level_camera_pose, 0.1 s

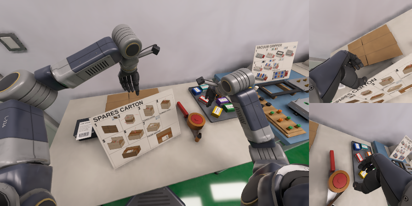R 281 417 402, 0 100 0, 30 0 95, 44, tips 15 18 124, 21 76 126, 4 76 125, -12 77 122, -28 79 109. L -89 341 398, 12 96 -24, 43 -26 -86, 30, tips 15 -24 124, 21 -69 125, 4 -69 125, -12 -70 122, -27 -72 109. Base. Head -3 47. Camera 1404, 0 73 68, 100 0 0
R570604351500600500530500595044t500500500i500500500m500500500r500500500l500500500 L478585349512596476543474414030t500500500i500500500m500500500r500500500l500500500 B500500500 E500500

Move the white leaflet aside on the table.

R571604351500600500530500595044m500499500 L477589346513594470540467414030
